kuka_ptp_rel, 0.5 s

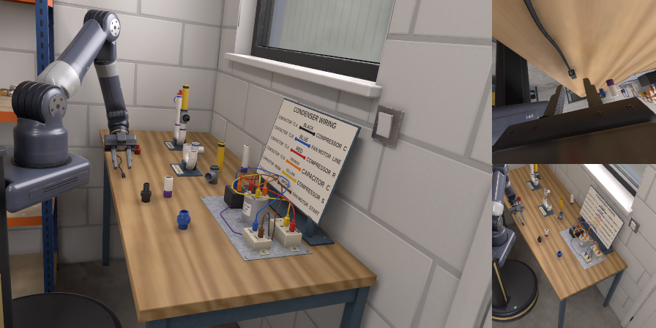R joints -5 56 101 -32 69 -15, 329 -84 39, -54 -54 -65, 70 -71 1, 37. Torso joints 500. Base. Camera -786 -927 517, 90 31 -30, 36 -93 12

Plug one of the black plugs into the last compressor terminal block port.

PTP_REL {A1 0.78, A2 1.92, A3 -0.30, A4 -0.46, A5 -1.34, A6 0.88}
GRIP(22.1)
